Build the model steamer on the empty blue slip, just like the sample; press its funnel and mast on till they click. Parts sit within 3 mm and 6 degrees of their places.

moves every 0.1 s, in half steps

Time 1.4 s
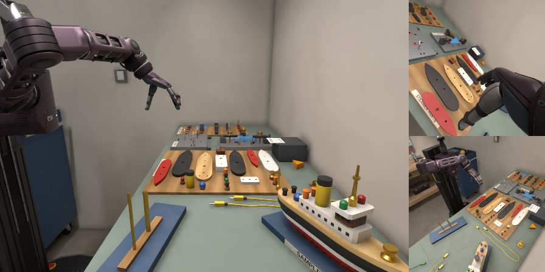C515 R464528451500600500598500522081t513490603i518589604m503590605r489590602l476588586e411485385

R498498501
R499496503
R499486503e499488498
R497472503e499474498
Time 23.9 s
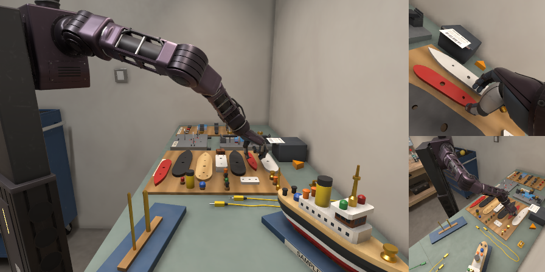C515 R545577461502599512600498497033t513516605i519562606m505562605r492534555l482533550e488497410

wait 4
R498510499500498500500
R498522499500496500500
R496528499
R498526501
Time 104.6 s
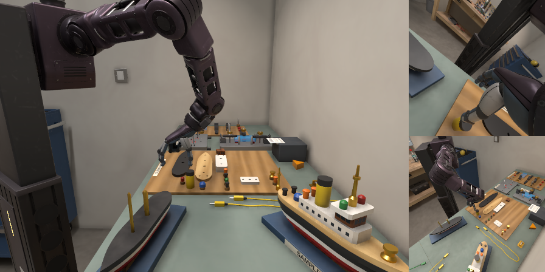C515 R478564416498600497400498508068t513499604i520579606m505580606r492534556l482533550e485471380

B509507500
B519515500
B530523499
B539529499
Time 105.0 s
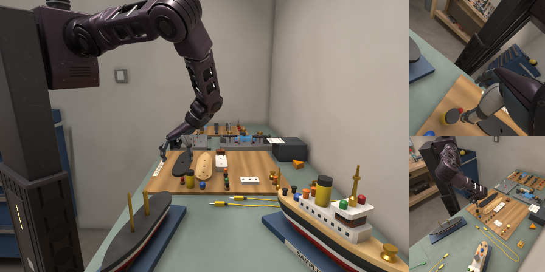C515 R478564427498600497400499508068t513499604i520579606m505580606r492534556l482533550e485471390

B544533499
B548536499
B551538499
B550538499
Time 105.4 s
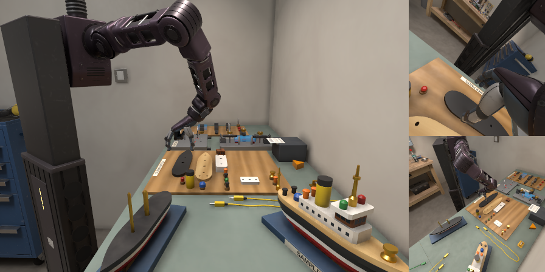C515 R478564454498600497400499508068t513499604i520579606m505580606r492534556l482533550e485471415

B548537499
B542532499
B537527499
B529522499
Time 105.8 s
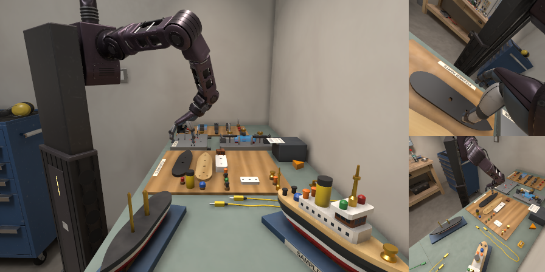C515 R479564477498600496400499508068t513499604i520579606m505580606r492534556l482533550e485471439

B518514499
B508506500
hold
hold
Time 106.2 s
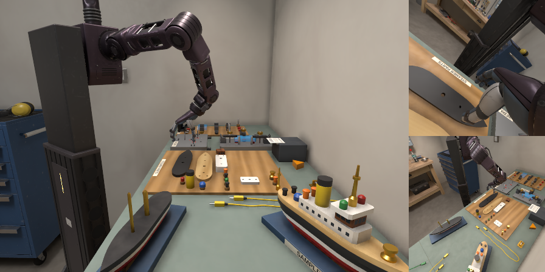C515 R479564480498600497400498508068t513499604i520579606m505580606r492534556l482533550e485471445

hold
hold
hold
hold
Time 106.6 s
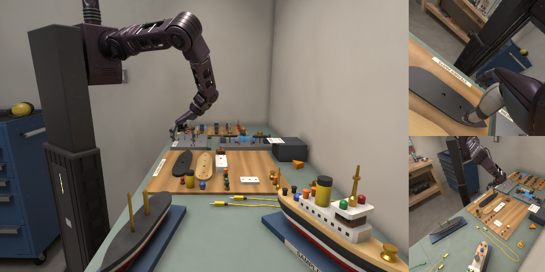C515 R478564481498600497400499508068t513499604i520579606m505580606r492534556l482533550e485471445

hold
hold
R499514502
R501530504
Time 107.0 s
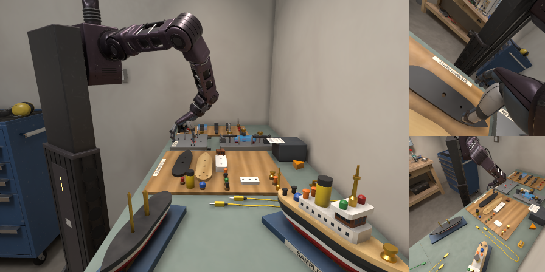C515 R479566480498600497400498508068t513499604i520579606m505580606r492534556l482533550e485471445

R501544504
R501550504500498500500
R501544504
R501534504
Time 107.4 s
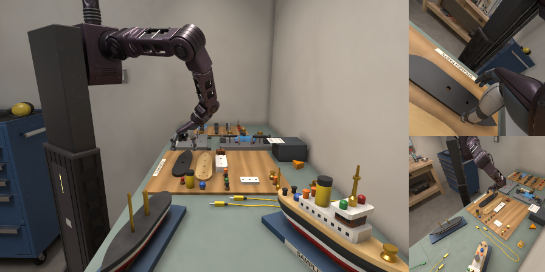C515 R479575481498600497400498508068t513499604i520579606m505580606r492534556l482533550e487478448

R499518504
hold
hold
hold
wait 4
